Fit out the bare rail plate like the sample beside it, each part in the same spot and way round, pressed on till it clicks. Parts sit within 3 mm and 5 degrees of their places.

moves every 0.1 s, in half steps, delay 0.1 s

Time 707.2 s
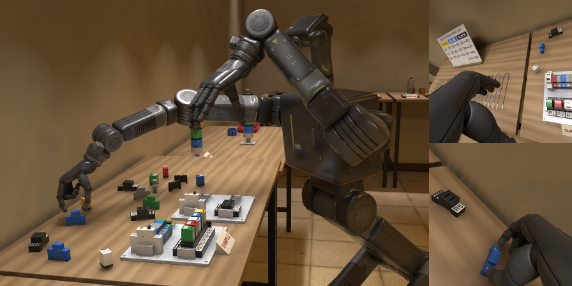C511 R398614576503598481401500485024t515520624i515574626m506544574r490540566l479539560e479551640 L503541506500600500592500540096t515512623i521394624m504394625r487393622l472396602e571545478

Rt500503500i500494500
Rt500503500i500494499
Rt500504500i500494500
Ri500495500
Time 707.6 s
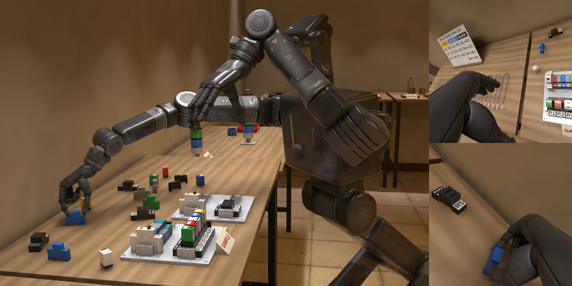C511 R398615576503598481401500485017t515523624i515566625m506544574r490540566l479539560e479551640 L503541506500600500592500540096t515512623i521394624m504394625r487393622l472396602e571545478

Rt500504500i500495500
Rt500504500i500494500
Rt500499500i500499500
R503494503t500505499i501494498m500500499l500500499
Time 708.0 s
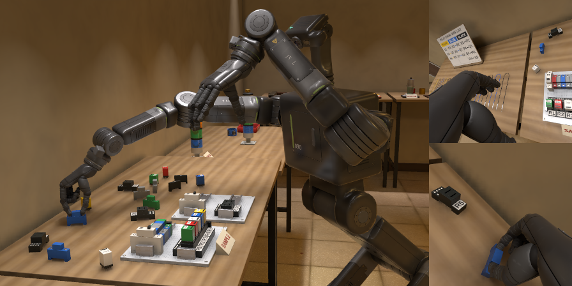C511 R398615576503598481401500485012t515526624i515562626m506544574r490540566l479539560e479551640 L503541506500600500592500540096t515512623i521394624m504394625r487393622l472396602e571545479

R503478503t501511497i502489496m500500497r500500497l500500497
R503456503t501515496i502487495
R513430506m500500497r500500497l501500497e504452511
R527410509500502500500t501515497i502487496m500500497r500500497l501501497
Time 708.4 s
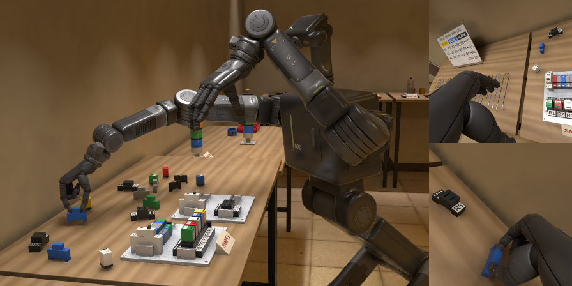C511 R398610576503598481401500485010t515527624i516560625m506544572r490540563l479539557e479546642 L503542506500600500592500540096t515512623i521394624m504394625r487393622l472396602e571545478

R554400517500508500500m500500497r500500497
R580412523500512500500m500500497r500500497l500500498e514420568
R599426528500514500500i502486495m500500497r500500497l500500498
R611446532501514497500e524442577
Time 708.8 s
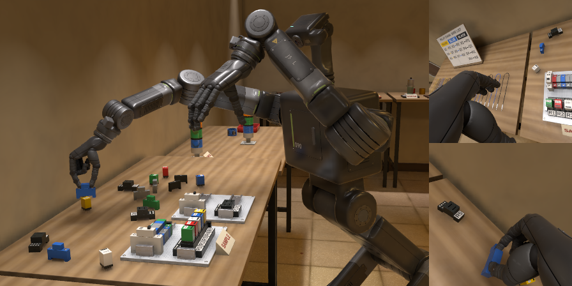C511 R410591579501598481400500491010t515527624i515561625m506544568r490540560l479540554e482528656 L503541506500600500592500540096t515512623i521394624m504394625r487393622l472396602e571544478

R621464534501514497500m500500497r500501498l500501498e523458575
R623476534500512500500e524466566
R625486533500512500500m500500497e526466554
R627494534501514497500m500501498r499501499l500501499e526468544
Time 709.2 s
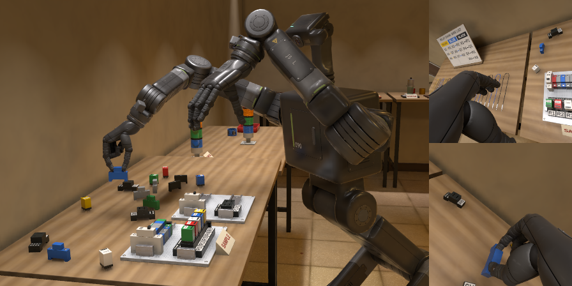C511 R435584586499598481400499500010t515527625i515561625m507544565r491541557l479541552e488519670 L503541506500600500592500540096t515512623i521394624m504394625r487393622l472396602e571545478

R627496534501514497500e525470537
R627498534501514497500e524472527
R628500536501514497500r500502499e523474519
R625504533501512497500e521472509
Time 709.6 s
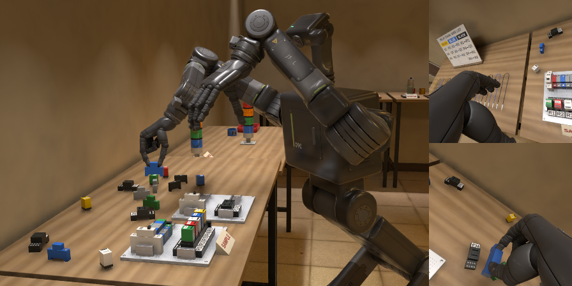C511 R461584593498598481401500511011t515527625i515561625m507545563r490542556l478541551e493513676 L503541506500600500592500540096t515512623i521394624m504394625r487393622l472396602e571544478

R616530532501512497500e511482489
R601558527501514497500
R567582519501512497500
R536588510e463544454
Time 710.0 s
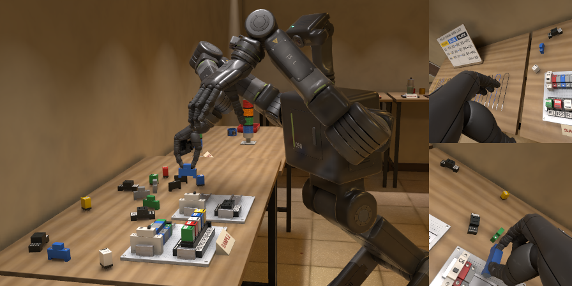C511 R483592599496598481402500520011t515527625i515561625m507545563r490543556l478541551e492512672 L503541507500600500592500540096t515512623i521394624m504394625r487393622l472396602e571545479

R515578505500502500500e457560474
R506556504e465562488
R503528501e479542495
R503508501
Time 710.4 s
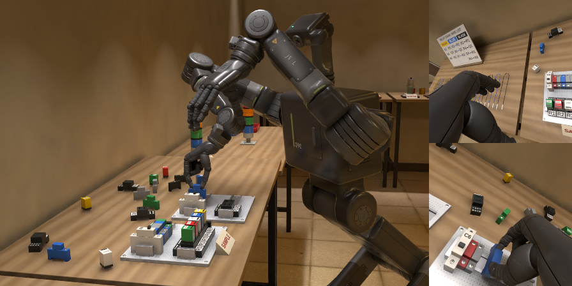C511 R485606600496598482402500522011t515527625i515561625m507545563r490543556l478541551e485524668 L503542506500600500592500540096t515512623i521394624m504394625r487393622l472396602e571545479

hold
hold
R497506493499502498500
R496516484501504497500
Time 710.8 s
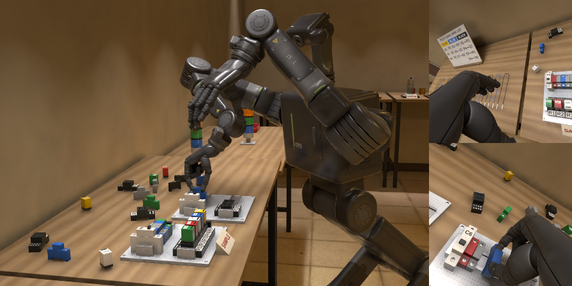C511 R485607600496598481402500522011t515527625i515561625m507545563r490543556l478541551e485524667 L503541506500600500592500540096t515512623i521394624m504394625r487393622l472396602e571544478

R498520484
R498518490e489524487
R499520498e487538499
R501524504e486538503
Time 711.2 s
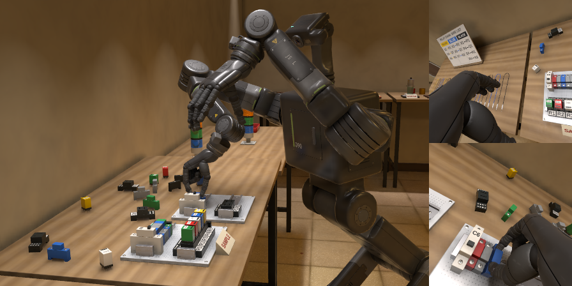C511 R485611597497598482403501523011t515527625i515561625m507545563r490543556l478541551e482529664 L503542506500600500592500540096t515512623i521394624m504394625r487393622l472396602e571545478

R502524506e489534500
R502528506e490534497
R502528506
R502526506
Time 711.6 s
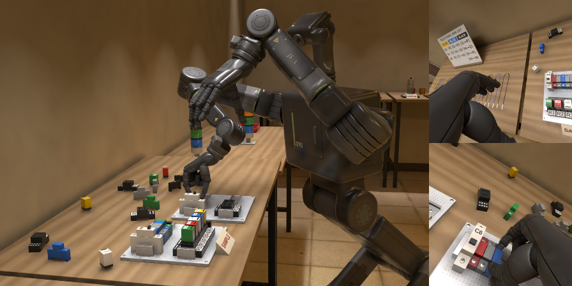C511 R485613597496598481403501523011t515527624i516561625m507545563r490543556l478541551e481533665 L504541506500600500592500540096t515512623i521394624m504394625r487393622l472396602e571545478

R501510504e494516502
R501494502502500499500
R501490502
hold
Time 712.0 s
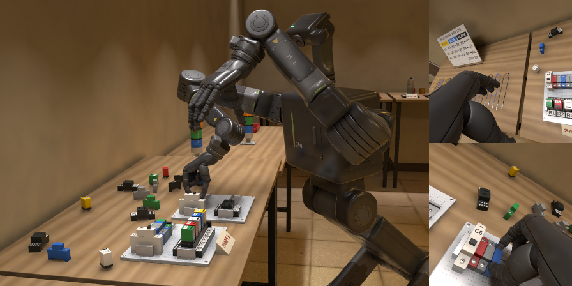C511 R484612597497598482403502523011t515527625i516561625m507545563r490543556l478541551e481534666 L502542506500600500592500540096t515512623i521394624m504394625r487393622l472396602e571544478

hold
hold
R501496502t501511497i502489497
Rt500504499i500496499
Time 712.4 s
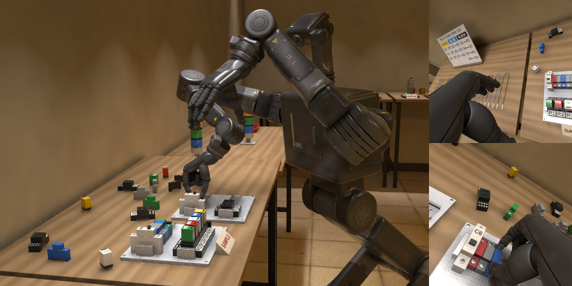C511 R485612597497598482403501523012t515526625i515562626m507545563r490543556l478541551e481534665 L503541506500600500592500540096t515512623i521394624m504394625r487393622l472396602e571544478

R501498502t500499500i500501500
Rt500499500
R501496502t500498500i500502500
R501490502t500498500i500502500
R500472500t500495500i500507500m500500502r500499501l500499501
R493456498500498500500t500491500i499512500m500501504r500499502l501498503
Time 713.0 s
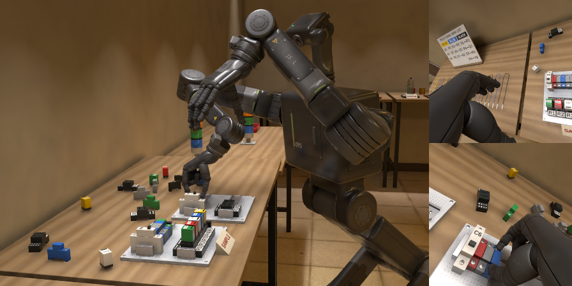C511 R484610597497598482403501523017t515523625i515566625m507545563r490543556l478541551e482533666 L503541506500600500592500540096t515512623i521394624m504394625r487393622l472396602e571544478

R467444492504490499500t500487500i499516500m500499505r500498506l501498505
R440442483508482499500t500491500i500512500m500500506r500499504
R414454473513474499500m500499505r500499506e511478517
R398474469514470499500m500499505r500499505l500500502e504490505
